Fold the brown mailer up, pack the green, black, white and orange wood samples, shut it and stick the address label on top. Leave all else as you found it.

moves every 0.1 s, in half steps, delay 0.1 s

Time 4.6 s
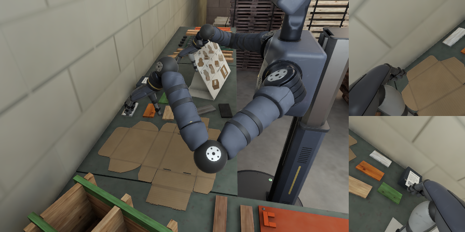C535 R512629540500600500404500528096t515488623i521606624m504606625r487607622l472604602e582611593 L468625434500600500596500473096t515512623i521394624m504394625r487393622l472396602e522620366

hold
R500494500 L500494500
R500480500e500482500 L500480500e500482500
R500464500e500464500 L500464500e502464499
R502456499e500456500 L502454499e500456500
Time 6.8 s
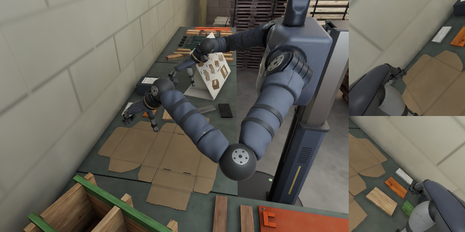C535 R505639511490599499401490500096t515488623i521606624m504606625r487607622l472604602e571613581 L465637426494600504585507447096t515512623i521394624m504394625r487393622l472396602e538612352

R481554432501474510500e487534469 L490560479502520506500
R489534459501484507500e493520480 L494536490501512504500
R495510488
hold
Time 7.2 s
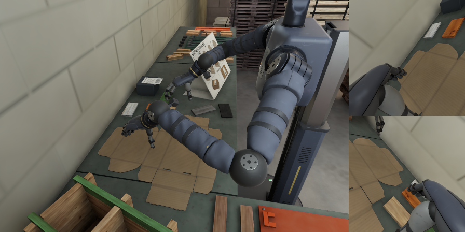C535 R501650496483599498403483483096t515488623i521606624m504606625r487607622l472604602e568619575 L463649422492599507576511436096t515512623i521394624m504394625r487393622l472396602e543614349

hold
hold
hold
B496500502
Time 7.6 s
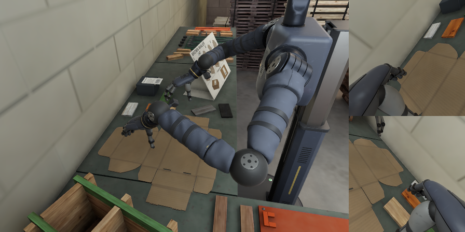C535 R501650497483598497403482482096t515488623i521606624m504606625r487607622l472604602e569619575 L463649422492599507576511436096t515512623i521394624m504394625r487393622l472396602e543614349

B485500507
L504498499 B469500513
B456499519
B449499523
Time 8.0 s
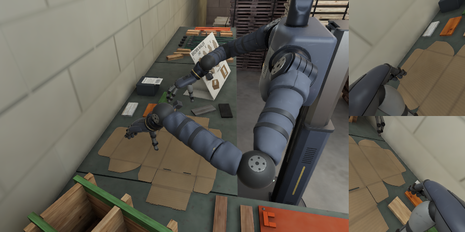C535 R506651493484599497403483481096t515488623i521606624m504606625r487607622l472604602e573619572 L469650418492600506578510438096t515512623i521394624m504394625r487393622l472396602e551614346

B448499522
R500502500 B453499520
R495504504 B463499516
B477500509
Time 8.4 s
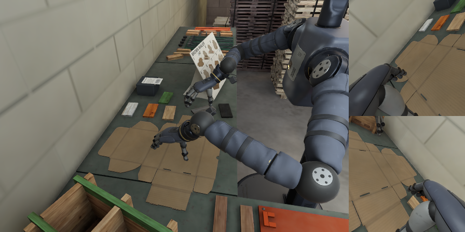C535 R527649479483598496405482474096t515488623i521606624m504606625r487607622l472604602e587619563 L496648402491599506582511443096t515512623i521394624m504394625r487393622l472396602e581613336

hold
hold
hold
hold
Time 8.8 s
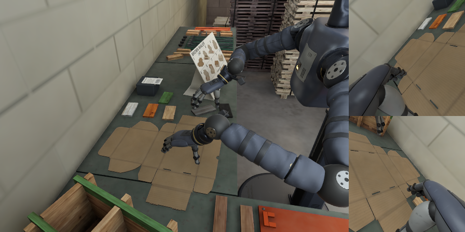C535 R533649476483598496405482473096t515488623i521606624m504606625r487607622l472604602e591619561 L503648398490599506583511445096t515512623i521394624m504394625r487393622l472396602e589613334

hold
hold
hold
hold
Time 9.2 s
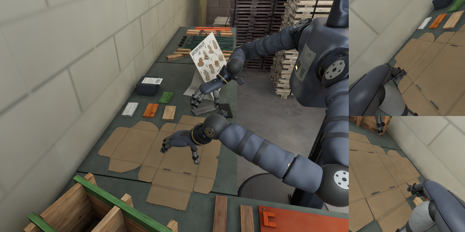C535 R532650477483598495405482473096t515488623i521606624m504606625r487607622l472604602e591619561 L502649398491599506582511445096t515512623i521394624m504394625r487393622l472396602e589614334

Lt501499500i500499500
Lt524485503i501491496m500495499r500499500
Lt552455494i503480490m500483497r499490497l498497498
Lt558427475i505465476m500470490r497479491l496495496
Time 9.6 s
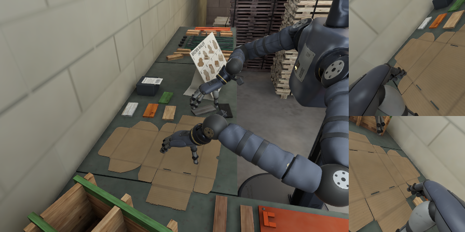C535 R532650477483598495405483473096t515488623i521606624m504606625r487607622l472604602e591619561 L502649399491599506583511445096t520509624i521393624m504393625r487393622l472396602e589614334

Lt530411456i505468475m500463481r496475486l492488490
Lt495426457i503482483m500476486r496474481l490482483
Lt480455473m500487490
Lt484482489m501493494r499495495l496495495
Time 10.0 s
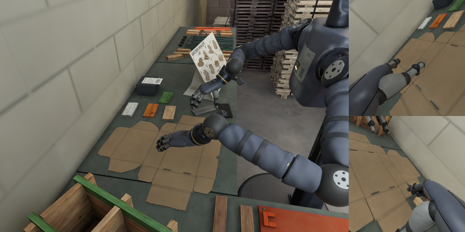C535 R532650477483598495405483473096t515488623i521606624m504606625r487607622l472604602e591619561 L502649399491599506583511445046t576417586i526359600m504354609r484366608l465386596e589614334

Lt491496500i501501501m500509507r500505505l498498498
Lt492507511i502510509m500562520r502537520l500514510
Lt487515516i503519514m501604493r505585506l508554514
Lt479520515i502525516m501593450r507596463l515580487
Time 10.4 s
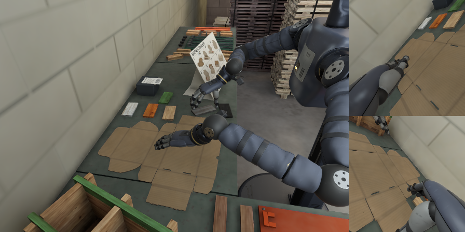C535 R532650477483598495405483473096t515488623i521606624m504606625r487607622l472604602e591619561 L502649399491599506583511445020t557401580i527364605m504368619r483369610l461382592e589614334

Lt481515508i501518509m502549443r506563438l515565457
Lt487509504i500508503l511529455
Lt495503500i500504501
Lt499502501i500498498m500499494r500499495l501500494
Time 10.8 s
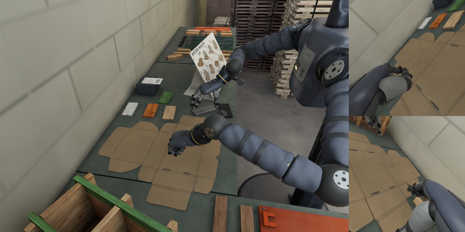C535 R532650477483598495405483473096t515488623i521606624m504606625r487607622l472604602e591619561 L502649399491599506583511445000t535420594i528392623m505461570r490463564l478464564e589614334

Rt501501500i500501500 Lt500501500i501496497l500499495
Rt524515503i501509496m500505499r500501500 Li501495497
Rt552545494i503520490m500517497r499510496l499503498 Lt500501499i501496497
Rt558573475i505535476m500530490r497521491l496505496 Lt499501499i500496497
